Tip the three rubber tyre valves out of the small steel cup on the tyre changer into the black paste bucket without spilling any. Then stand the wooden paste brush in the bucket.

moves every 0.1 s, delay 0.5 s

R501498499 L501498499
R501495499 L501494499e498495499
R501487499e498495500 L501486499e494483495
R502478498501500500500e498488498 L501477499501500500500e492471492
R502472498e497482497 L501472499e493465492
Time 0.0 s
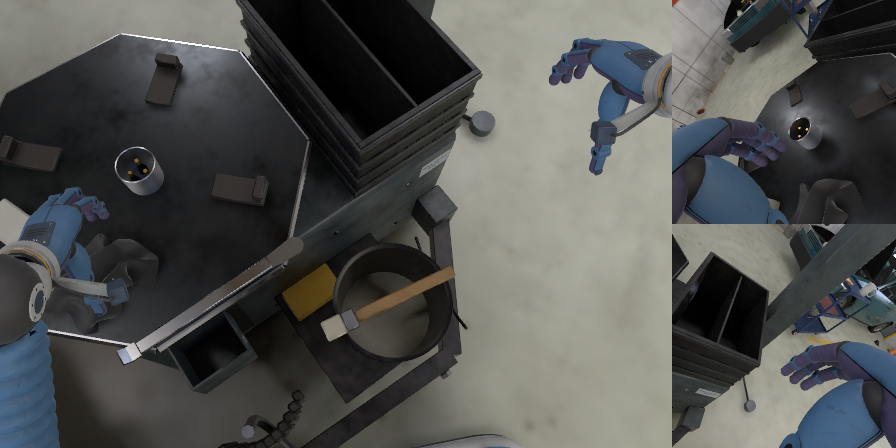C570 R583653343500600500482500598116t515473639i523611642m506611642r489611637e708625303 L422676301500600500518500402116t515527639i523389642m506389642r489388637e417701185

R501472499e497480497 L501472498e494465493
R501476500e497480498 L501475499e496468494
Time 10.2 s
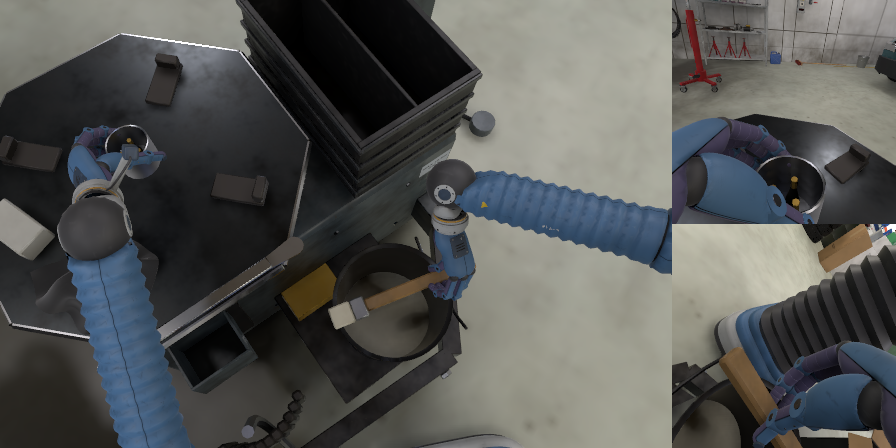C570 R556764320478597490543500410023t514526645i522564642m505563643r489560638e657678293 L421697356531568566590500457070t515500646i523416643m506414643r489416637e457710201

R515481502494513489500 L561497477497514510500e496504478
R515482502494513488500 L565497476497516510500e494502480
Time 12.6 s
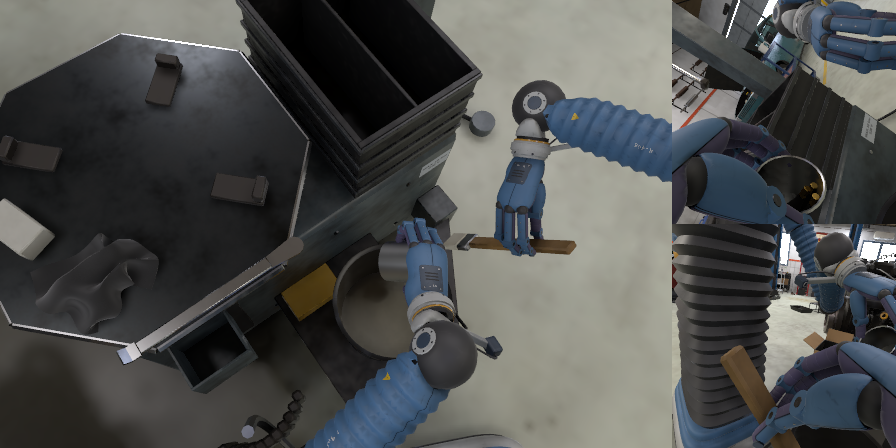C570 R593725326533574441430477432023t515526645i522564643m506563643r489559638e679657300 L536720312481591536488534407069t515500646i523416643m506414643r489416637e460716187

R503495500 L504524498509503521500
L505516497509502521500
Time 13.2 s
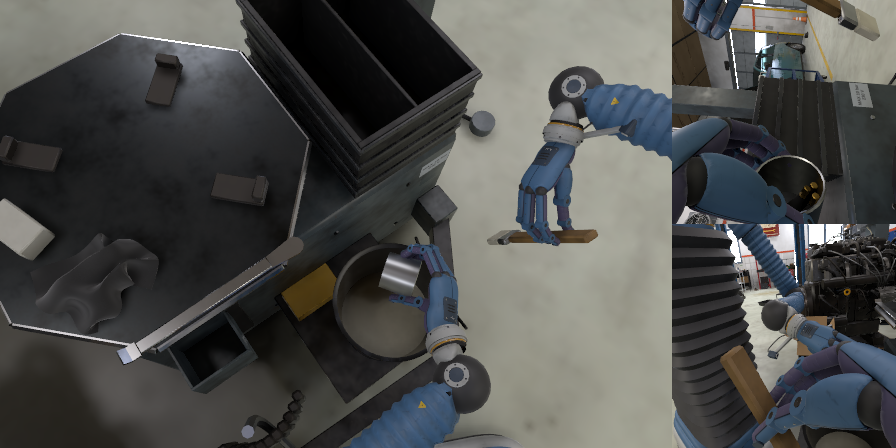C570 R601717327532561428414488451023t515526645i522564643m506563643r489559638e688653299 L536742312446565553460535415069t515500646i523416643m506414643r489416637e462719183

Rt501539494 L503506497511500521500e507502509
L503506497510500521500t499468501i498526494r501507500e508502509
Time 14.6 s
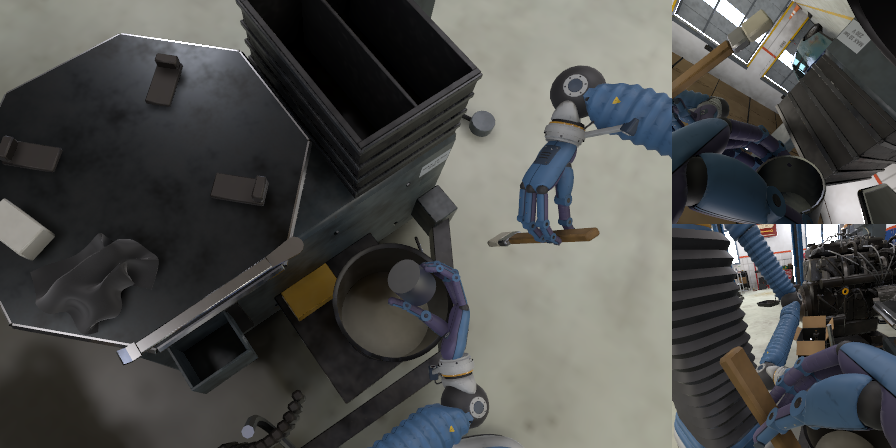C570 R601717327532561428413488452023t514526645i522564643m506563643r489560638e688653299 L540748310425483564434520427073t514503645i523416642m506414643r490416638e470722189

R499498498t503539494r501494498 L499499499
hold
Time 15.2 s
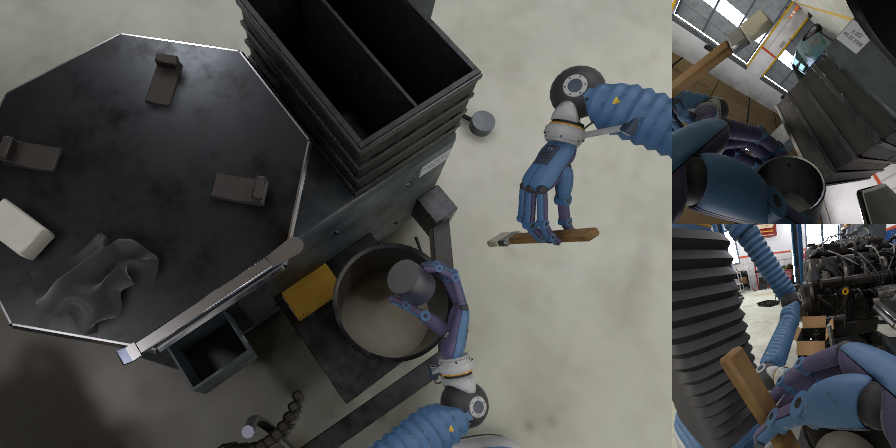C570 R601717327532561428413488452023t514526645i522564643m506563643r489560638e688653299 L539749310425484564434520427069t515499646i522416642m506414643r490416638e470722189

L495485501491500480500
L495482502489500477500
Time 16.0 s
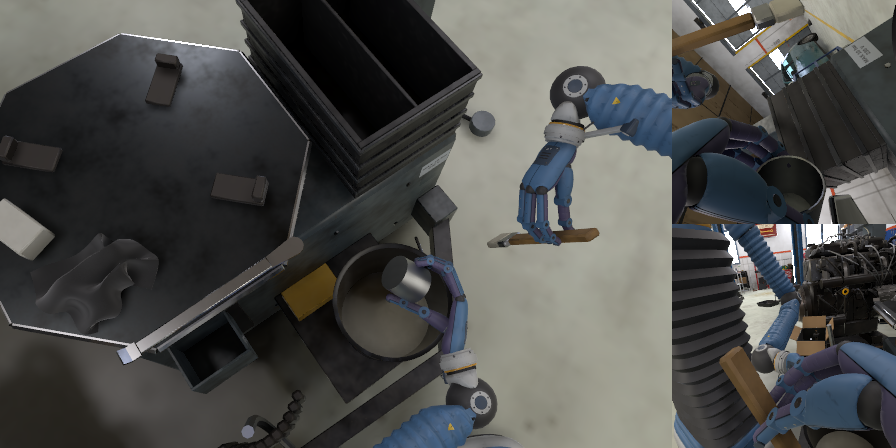C570 R601717327532561428413488452023t514526645i522564643m506564643r489560638e688653299 L537745311424516564442528424069t515499646i522416642m506414643r490417638e468721185

L496453501491495475500e501498511
L496452501491494475500e503498515
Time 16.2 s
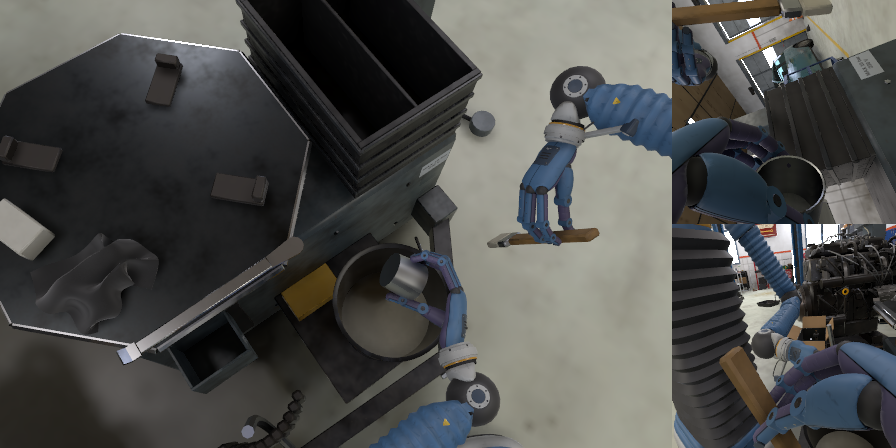C570 R601717327532561428413488452023t514526645i522564643m506563643r489560638e688653299 L536742311429535561447531421069t515499646i522416642m506414643r490417638e465720184

R498498499 L494453502491494475500e505499515
R489498493500501500500 L488456504492493474500t501465503i498525495m500517496e504499513
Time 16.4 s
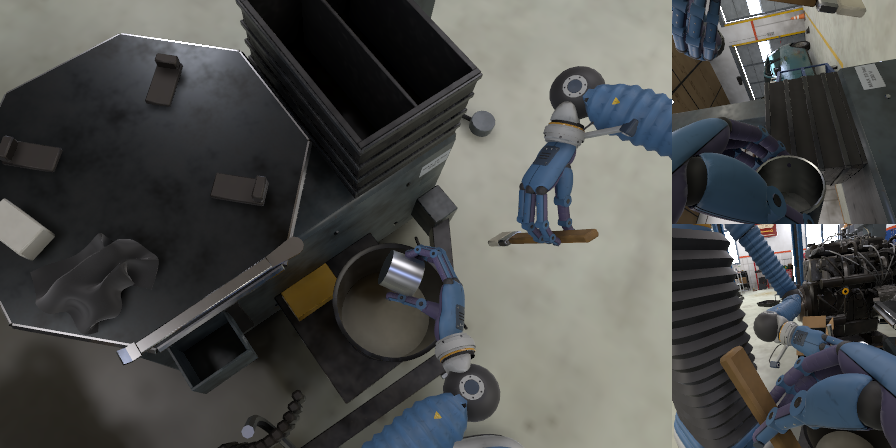C570 R601717327532561428413488452023t515526645i522564643m505563643r490560638e688653299 L536737311437553556455534417071t514501645i523416642m506414643r490416638e463719184

R479499486 L480459507494492474500e502498510
R466499479500501501500 L469464511496490475500e498498505
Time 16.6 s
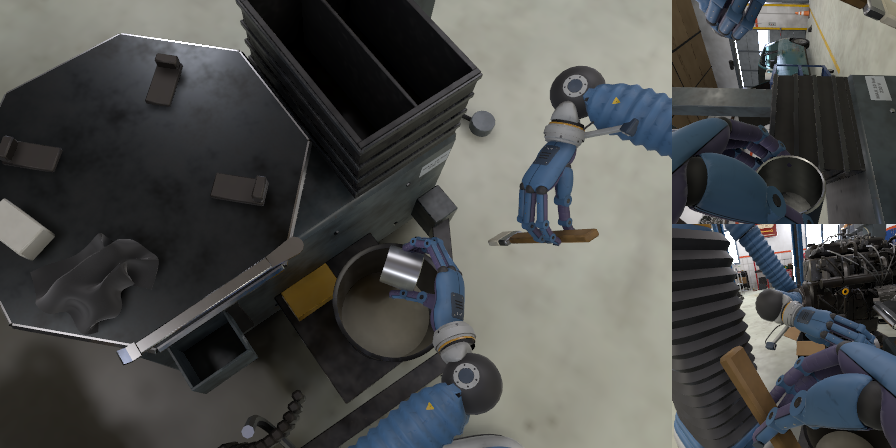C570 R601717327532561428413488452023t515526645i522564643m505563643r490560638e688653299 L535728312446568551464536414072t514502645i523416642m506414643r490416638e463719185

R457499474 L459470515497488476500e496497500
R452500471499502501500 L448478519499486477500e494498495
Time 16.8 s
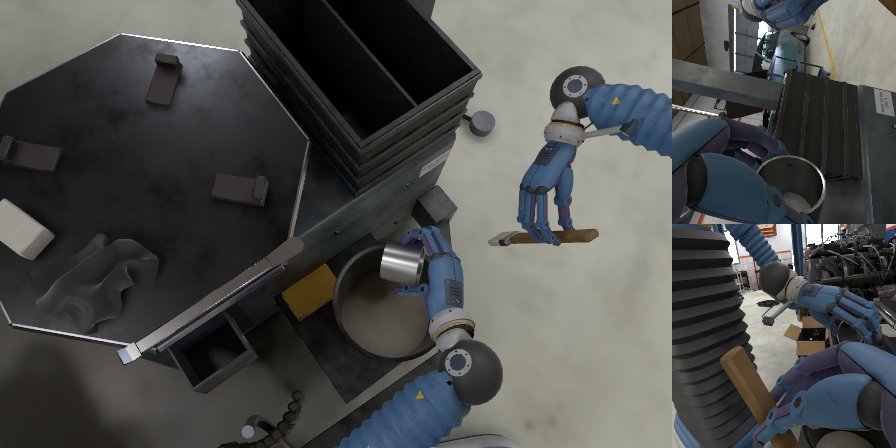C570 R601717327532561428413488452023t515526645i522564643m505563643r490560638e688653299 L535719312458580544475536410072t514502645i523416642m506414643r490416638e463718188

R451499470 L439484522502485479500
R450500469499502501500 L434491524503485483500
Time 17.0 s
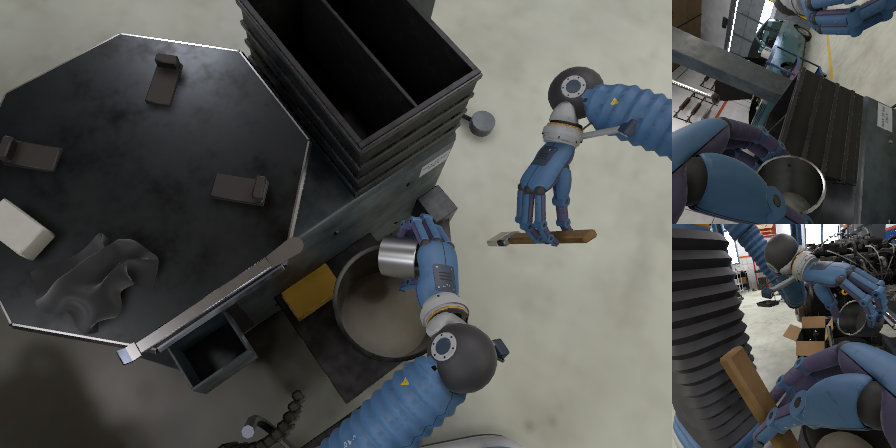C570 R599717326532561427413488452023t515526645i522564643m505563643r490560638e687654299 L534710312473589537487534407071t514502645i523416642m506414643r490416638e464718190

R451500470 L432495524504485485500t502466502
R453507471500502501500 L433499524504484486500
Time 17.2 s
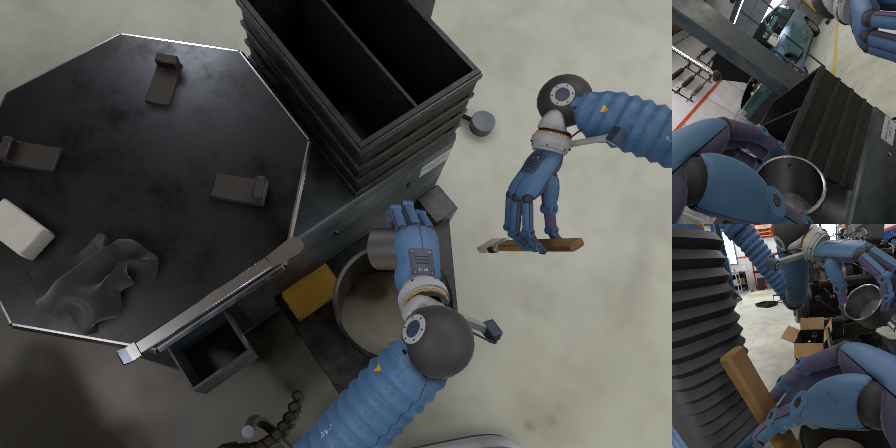C570 R592717322531561427413488453023t515526645i522564643m505563643r490560638e685655299 L528703314488594532500532405070t514501646i523417643m506414643r490416638e463718191

R456517472500502501500 L433500524504484487500
R466532478 L434499525505485487500
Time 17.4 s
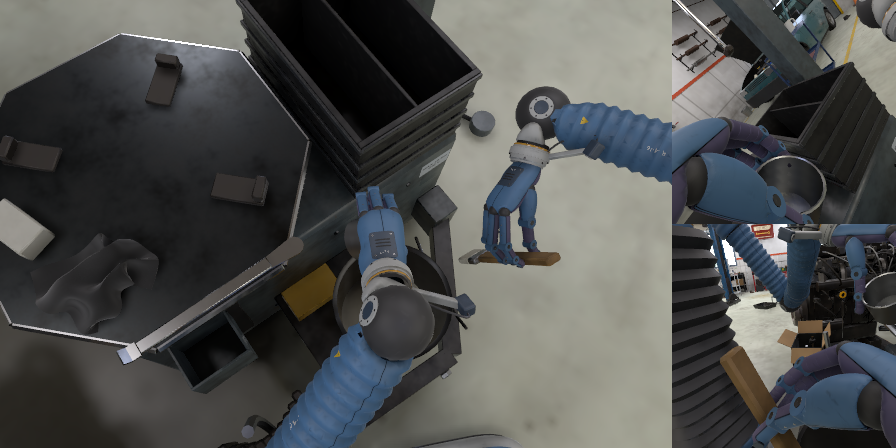C570 R582717315530561426412487453023t515526645i522564643m505563643r490560638e681657300 L518698318502595531515530406071t514501646i523417643m506414643r490416638e462717190

R478544486499501501500 L434499525505485487500e502499507
R490552493 L435500525504484488500e502498513
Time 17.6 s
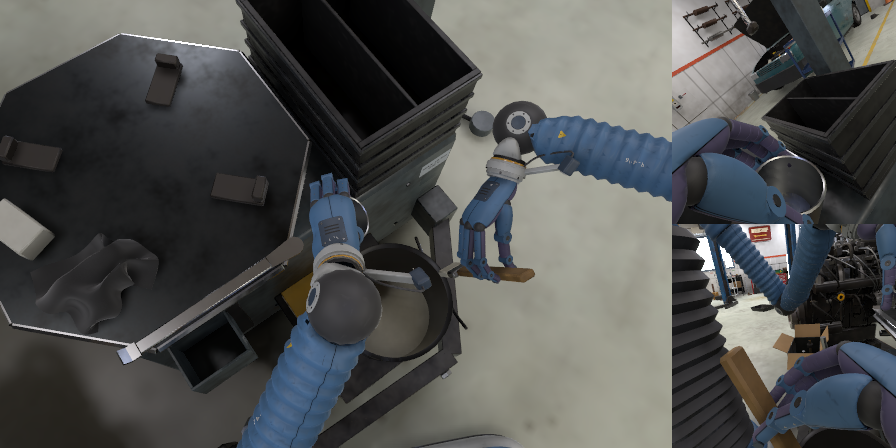C570 R571717309529560426412486454023t515526645i522564643m505563643r490560638e676659300 L504696324512594533529529409071t514501646i523417643m506414643r490416638e460717188

R498556497 L435499525504484488500
R501557499 L436500524504484487500
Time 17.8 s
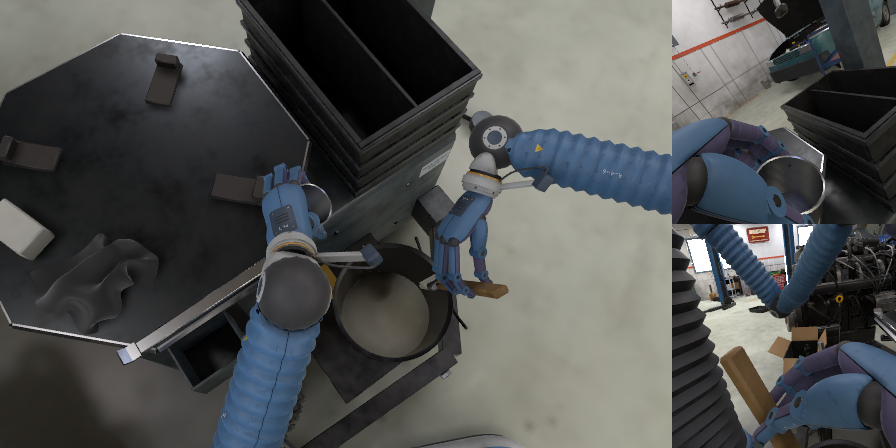C570 R561719302528560425412486455023t515526645i522564643m505563643r490560638e670662300 L490696329519591537543527414069t515499646i523417643m506414643r490417638e460717186

R501556500 L436500524505484487500
R501556499 L437502524504485488500
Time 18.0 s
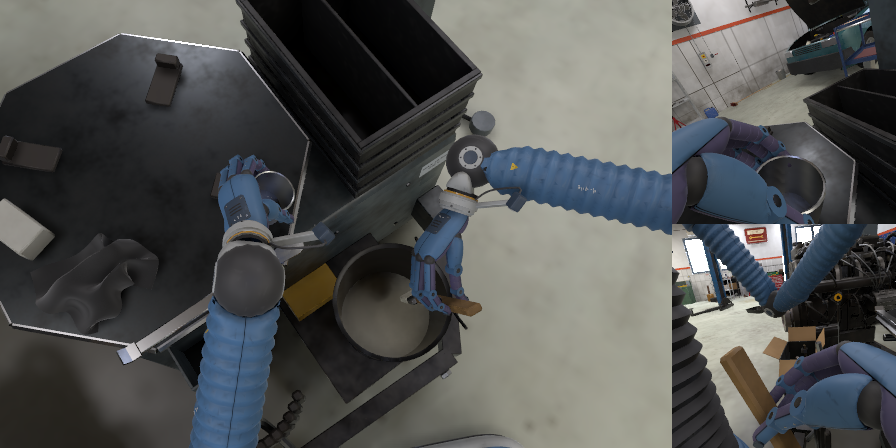C570 R552725297528560425411486456023t515526645i522564643m505563643r490560638e663666299 L475696335524587542555524420068t515499646i523416643m506414643r490417638e461717187

R501556499 L441506523504486489500
R501554500 L453517519503488491500
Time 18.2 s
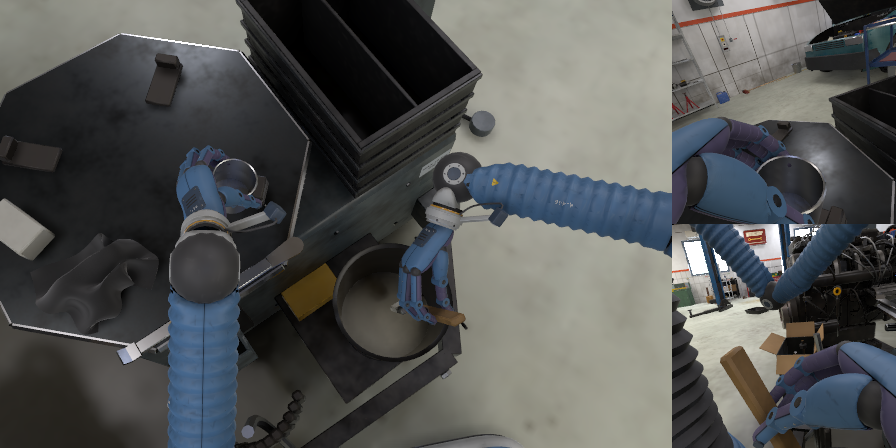C570 R550737296527559424411485457023t515526645i522564643m505563643r490560638e658672297 L461696340527584548566520427069t515499646i523416643m506414643r490417638e460716189

R501550499 L467529513502491494500
R501541499 L483533507501495497500e506502503
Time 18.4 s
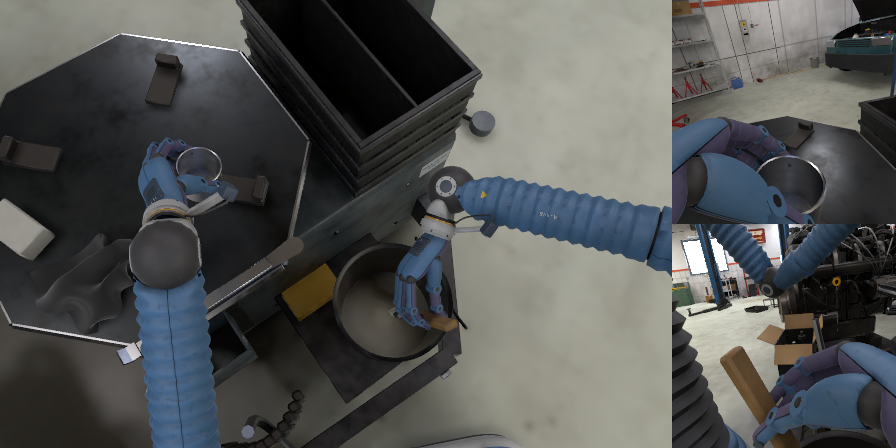C570 R550750296527559424411485457023t515526645i522564643m505563643r490560638e654677294 L447696346530579553575515436069t515499646i523416643m506414643r490417638e461716193

R501531500 L495533503
R501522499 L500528500500499501500
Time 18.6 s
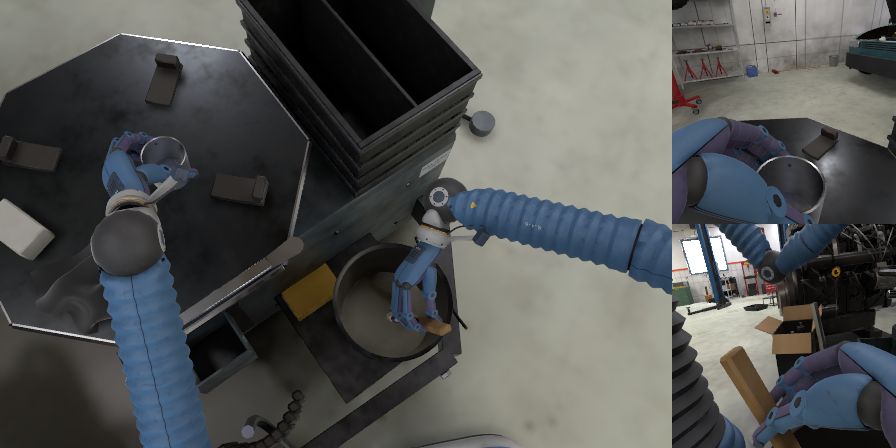C570 R550762296527559424411485457023t515526645i522564643m505563643r490560638e648682291 L432697351532574559583508445069t515499646i523416643m506414643r490417638e462715199

R501516499 L502521500
R501508499 L502510500
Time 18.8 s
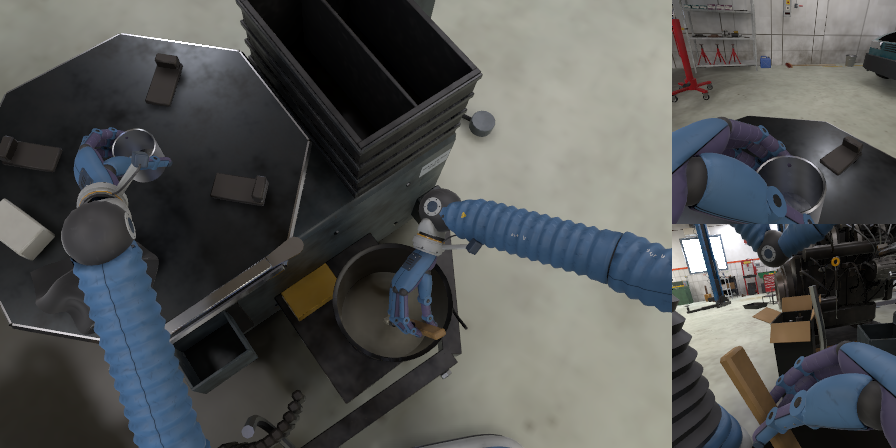C570 R549775296527559424411485457023t515526645i522564643m505563643r490560638e640687287 L421700355532570564588503453069t515499646i523416643m506414643r490417638e463713203

hold
R501498499501500500500
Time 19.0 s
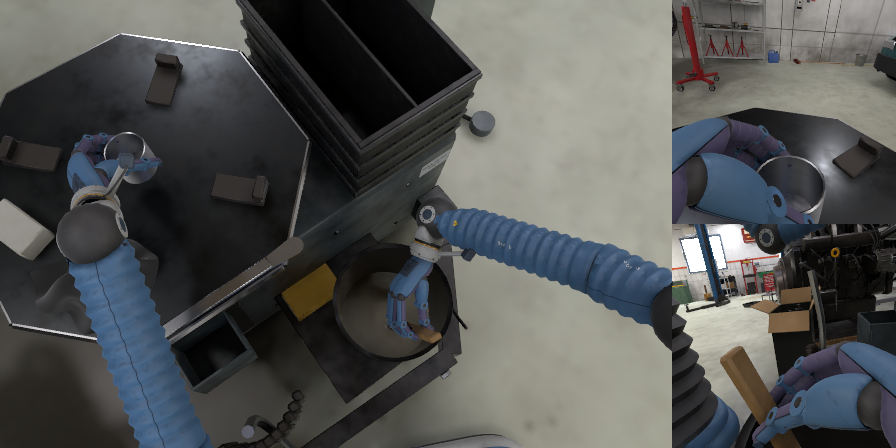C570 R550784296526559423411484457023t515526645i522564643m505563643r490560638e632691283 L416708357532568566590500456069t515499646i523416643m506414643r490417638e464714204

hold
hold
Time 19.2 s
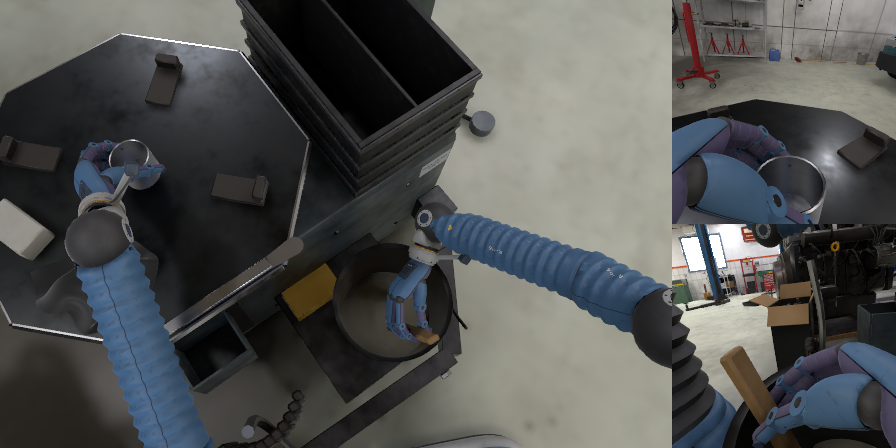C570 R550790296526559424411485457023t515526645i522564643m505563643r490560638e626692280 L416715358532568566590500457069t515499646i523416643m506414643r490417638e466715203

hold
hold
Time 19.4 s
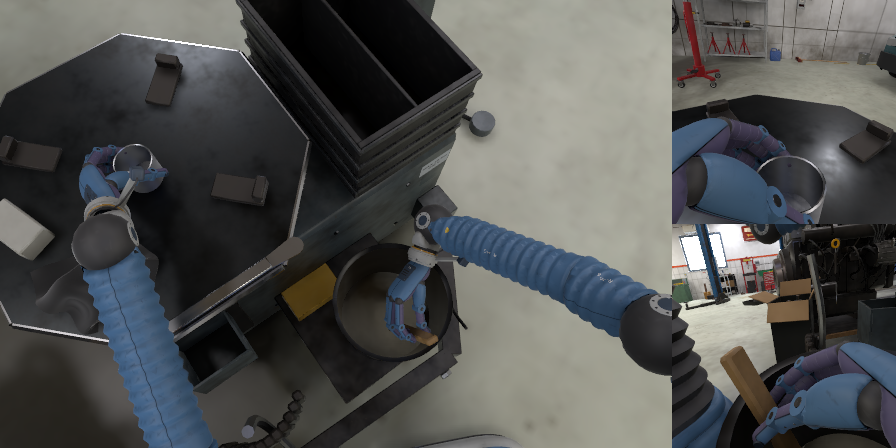C570 R550793296527559424411485457023t515526645i522564643m505563643r490560638e622693279 L416718358531568566590500457069t515499646i523416643m506414643r490417638e467716202

L502497499t500469502
R502498500 L503496500
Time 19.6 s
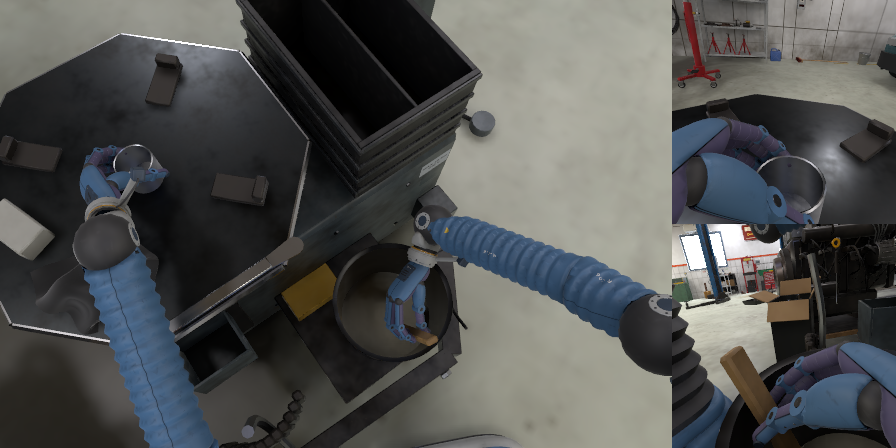C570 R550793296527559424411485457023t515526645i522564643m505563643r490560638e623693279 L416718358531569566590500457069t515499646i523416643m506414643r490417638e467716202

hold
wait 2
Rt501522499i499485495m500492497r500497499 Lt501480503i499513498m500509498r500504499
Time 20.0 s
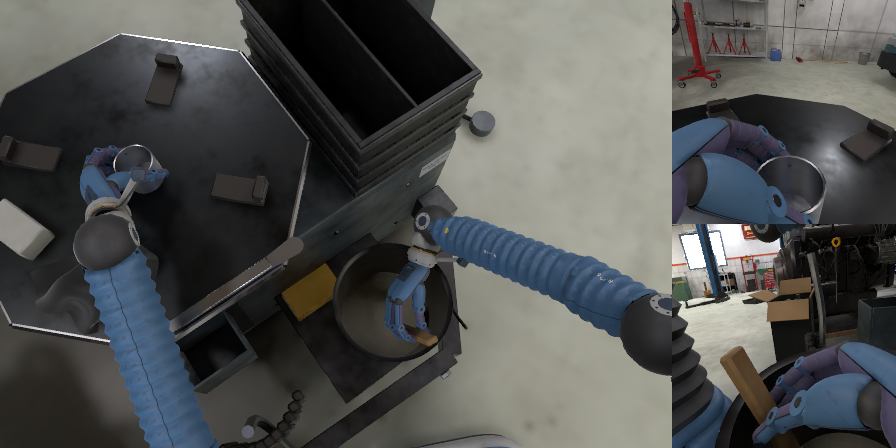C570 R550793296527560424411485457023t515526645i522564643m505563643r490560638e623693279 L416718358531569566590500457069t515499646i523416643m506414643r490417638e467716202

Rt500502500i500499500m500499500r500499500 Lt500497501i500501500m500501500r500501500
Rt500499500i500501500m500501500r500501500 Lt500501501i500499500m500499500r500499500
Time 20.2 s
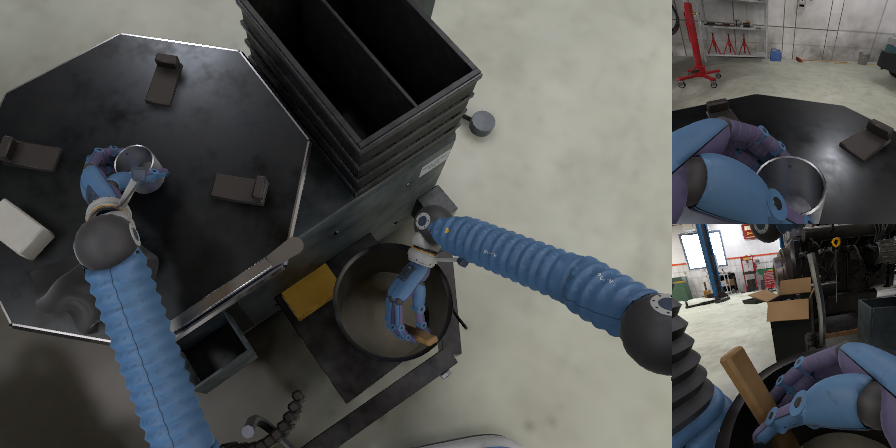C570 R550793296527560424411485457023t515526645i522564643m505563643r490560638e623693279 L416718358531569566590501457067t515498647i523417643m506415643r490417638e467716202

Lt500501499
Rt501500500i500501499m500501499r500502500 Lt500500498i500499500m500499500r500499500
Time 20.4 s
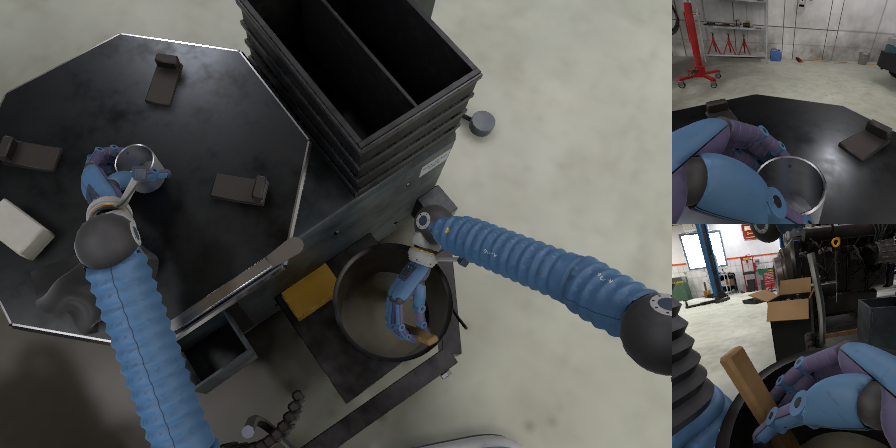C570 R550793296527560424411485457023t515526645i522564643m505563643r490560638e623693279 L417717358531569566590501457072t514503645i523417643m506415643r490417638e467716203

Rt501500500r500502500 Li500499500m500499500r500498500
Rt500496500i500504499m500504499r500505500 Lt500503498i500496500m500496500r500495500
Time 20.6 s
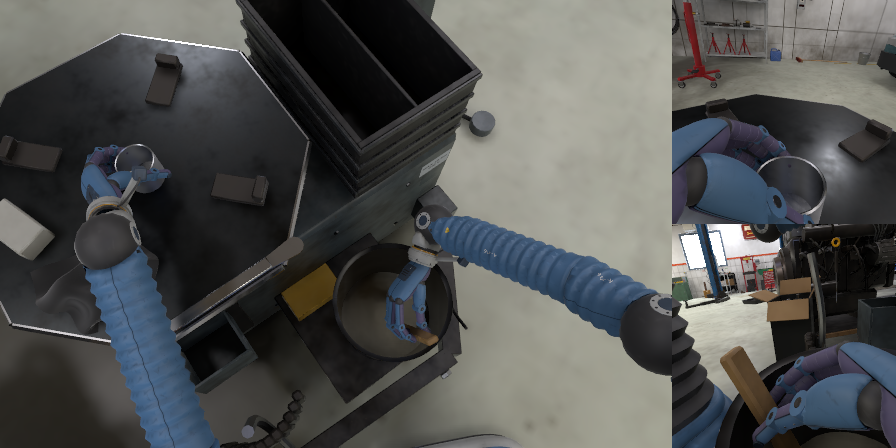C570 R550793296527560424411485457023t515525645i523564643m505563643r490560638e623693279 L417717358531569566590500457072t515502645i523417643m506414643r490417638e467716203

Rt500489500i500508500m500507500r500510500 Lt500509499i500489499m500489499r500488499
Rt499488500m501507500 Lt501516497i500484499m500486498r500482499
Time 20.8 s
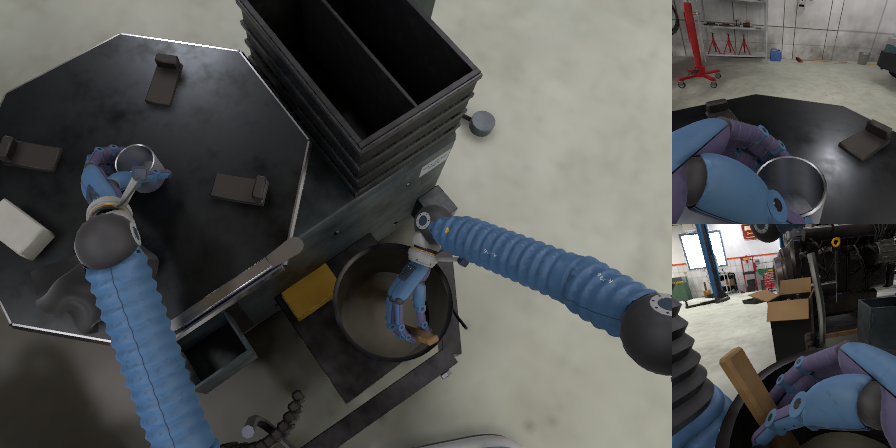C570 R550793296527560424411485457027t515523645i523566643m505565643r490560638e623693279 L417717358531569566590501457075t514504645i523416643m506413643r490416638e467716203

Rt500492499i500503500m501503500r500506499 Li500488499m500490499r500488499
Ri500499500m501500500 Lt500507499i500496500m500498500r500496500
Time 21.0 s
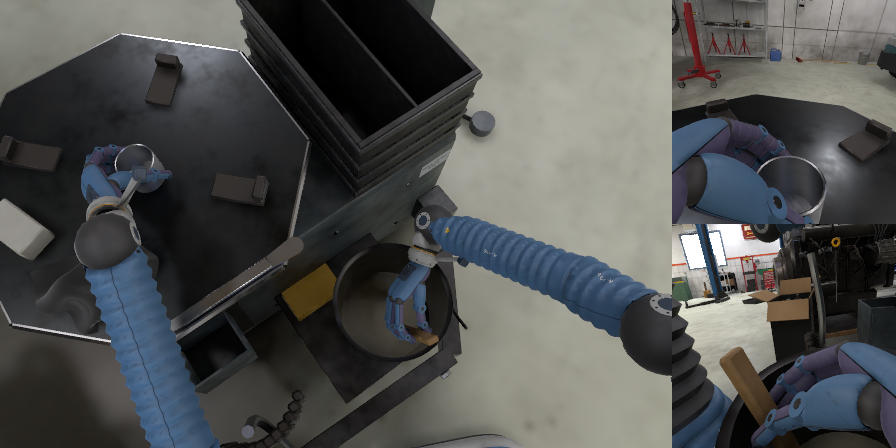C570 R550793296527560424411485457028t515523645i523566643m505566643r489561638e623693279 L417717358531569566590501457079t514507643i523414643m506412643r490415638e467716203

Ri500497500m500498500 Lt500500501
Lt500497501i500502500m500502500
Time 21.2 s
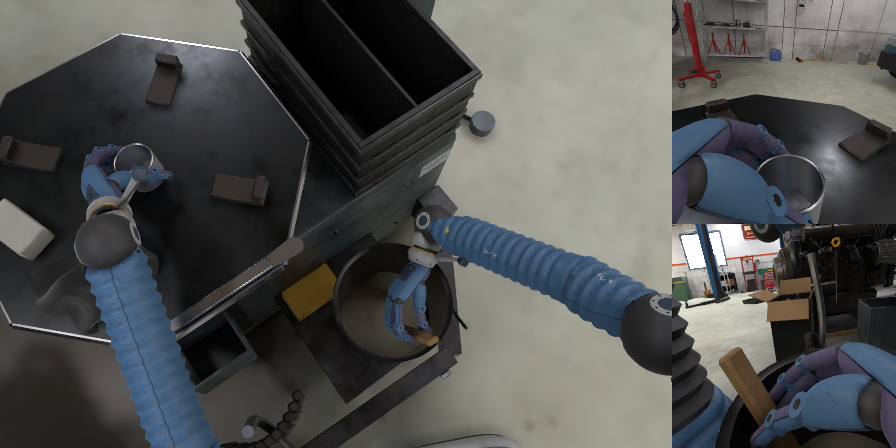C570 R550793296527560424411485457032t515521645i523568642m505567642r489564638e623693279 L417717358531569566590500457083t514508642i523411643m506409643r490412638e467716203

Lt500497500
Rt500499500 Lt500497500
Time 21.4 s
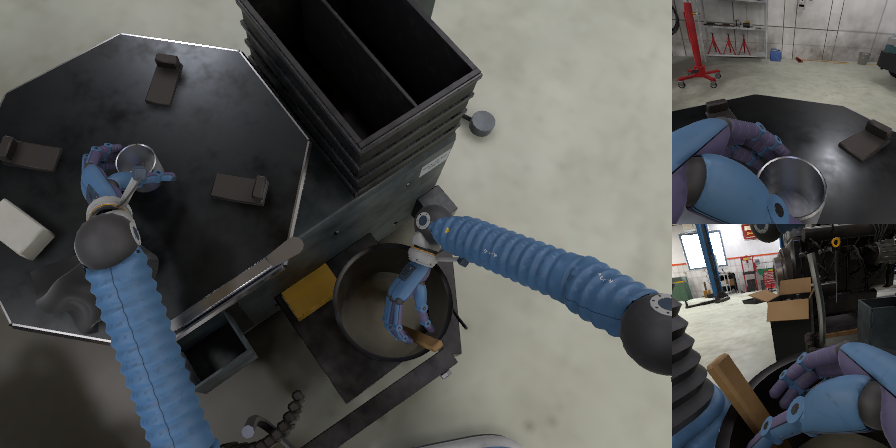C570 R550793296527560424411485457046t515512645i523574642m506572642r489571638e623693279 L417717358531569566590501457103t515518641i523400642m506399642r490400637e467716203

hold
R500494502 L499494496
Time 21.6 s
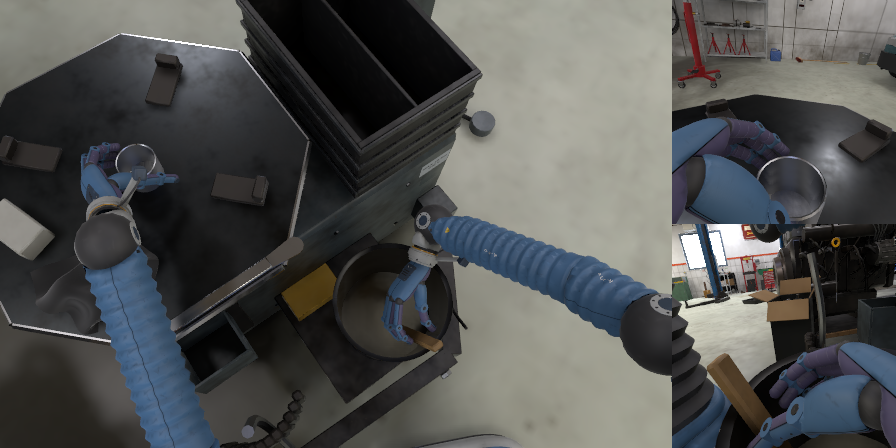C570 R550793296527560424411485457046t515512644i523573642m506572642r489572637e623693279 L417717358531569566590501457108t515522640i523398642m506399642r490398637e467716203

R497486508 L497486491
R496475516 L494477484
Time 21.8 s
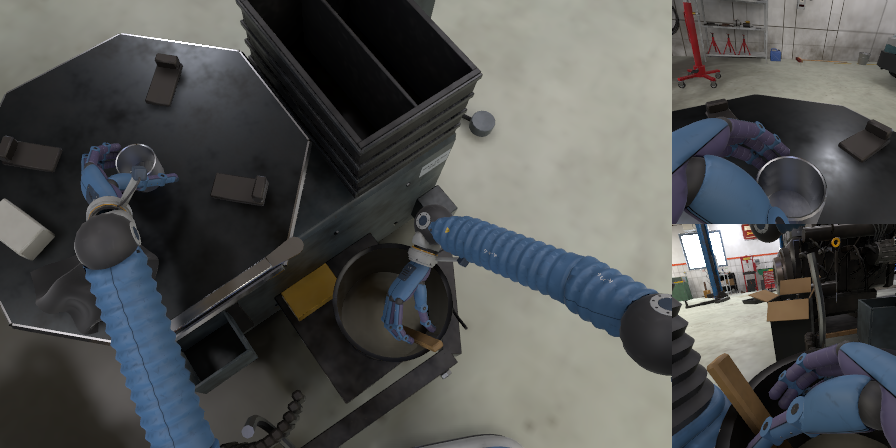C570 R550793296527560424411485457044t515512644i523571642m506571642r489572637e623693279 L417717358531569566590501457105t515520641i523400642m506400642r490399637e467716203

R496465523 L490467478
R500458526 L489461475
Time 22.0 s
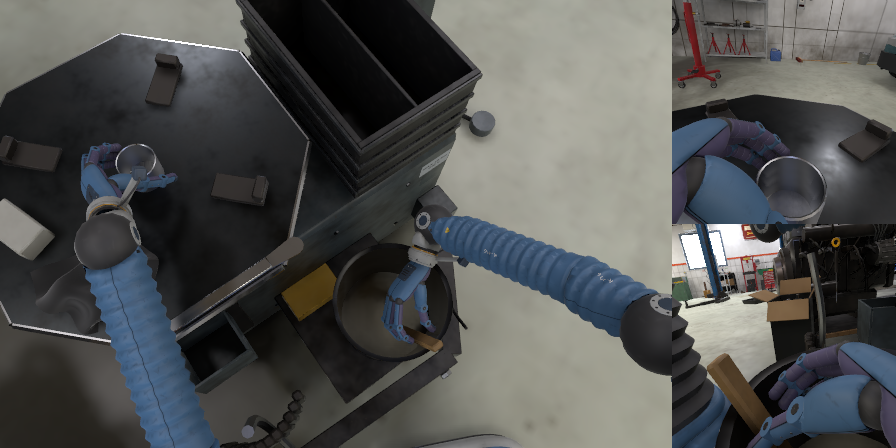C570 R550793296527560424411485457044t515512644i523571642m506571642r489572637e623693279 L417717358531569566590501457103t515518641i523400642m506400642r490399637e467716203

R505454523 L490456475
R511454520 L490454477e480490492
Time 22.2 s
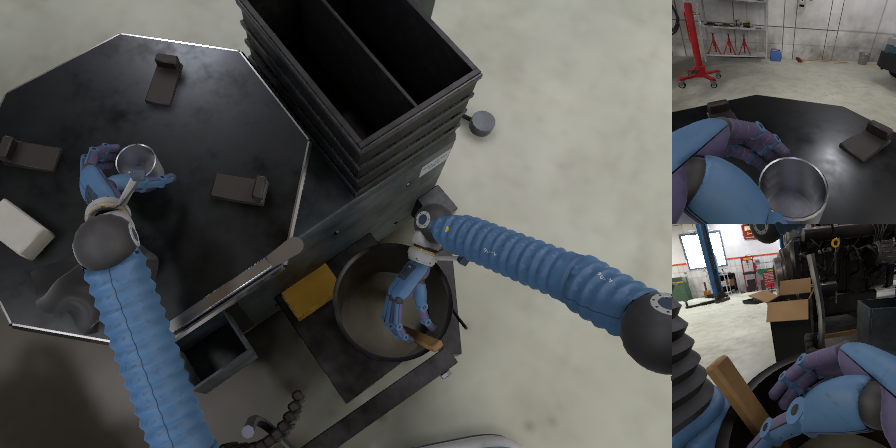C570 R550792297527560424411485457045t515511644i523571642m506571642r489572637e623693279 L416716357531569566590500457102t515517641i523400642m506400642r490399637e467716202

R515455517 L491453479e479489495
R515462513 L491454480e481488498
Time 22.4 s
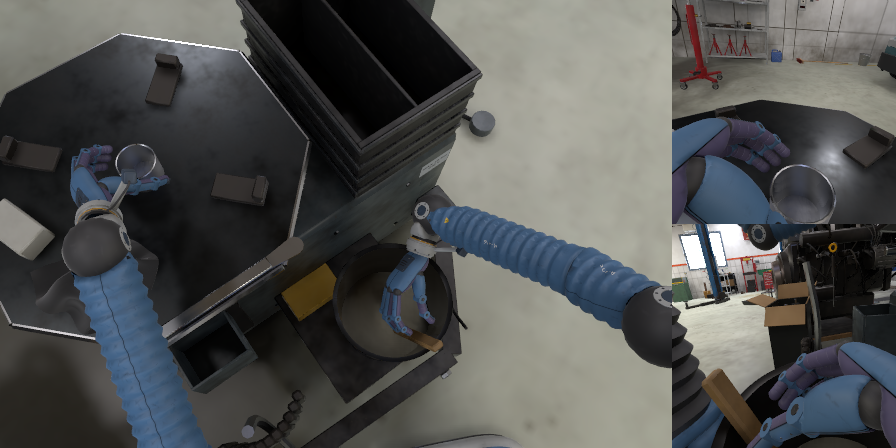C570 R548786301527560424411485457045t515511644i523571642m506571642r489572637e623691281 L414711353531569566590501457102t515517641i523400642m506400642r490399637e465716200

R512471509 L492456482e483489500
R508481505 L493461485e485489501
